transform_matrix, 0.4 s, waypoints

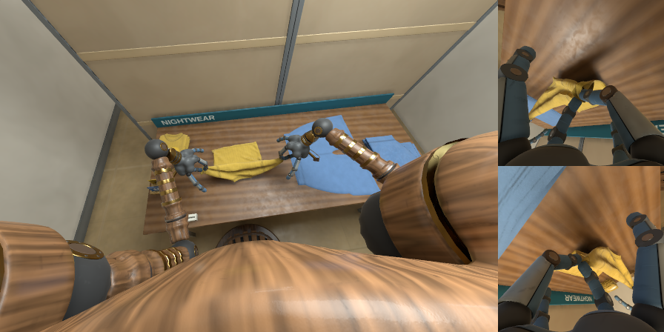R 519 -276 158, 7 41 -91, -2 91 41, 0, tips 0 -12 176, 115 0 177, 0 5 172, -116 0 177. L 519 173 160, 7 -41 -91, 3 91 -41, 0, tips 0 8 175, 115 0 177, 0 -11 176, -115 0 177. Base. Camera 97 -12 969, 44 -7 -89, -16 -99 0
right matrix: -0.997 -0.024 0.067 0.519 0.005 0.914 0.406 -0.276 -0.071 0.405 -0.911 0.158; gripper: 0.000; thumb: 0.000 -0.012 0.176; index: 0.115 0.000 0.177; middle: 0.000 0.005 0.172; ring: -0.116 0.000 0.177
left matrix: -0.998 0.026 0.065 0.519 -0.003 0.912 -0.410 0.173 -0.070 -0.409 -0.910 0.160; gripper: 0.000; thumb: 0.000 0.008 0.175; index: 0.115 0.000 0.177; middle: 0.000 -0.011 0.176; ring: -0.115 0.000 0.177
base: 0.000 0.000 0.000

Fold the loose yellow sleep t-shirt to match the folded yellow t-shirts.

right matrix: -0.997 -0.024 0.067 0.519 0.005 0.914 0.406 -0.276 -0.071 0.405 -0.912 0.158; thumb: 0.000 0.010 0.161; index: 0.116 0.000 0.176; middle: 0.000 -0.021 0.151
left matrix: -0.998 0.026 0.065 0.519 -0.003 0.912 -0.410 0.173 -0.070 -0.410 -0.910 0.160; thumb: 0.000 -0.012 0.160; middle: 0.000 0.021 0.151
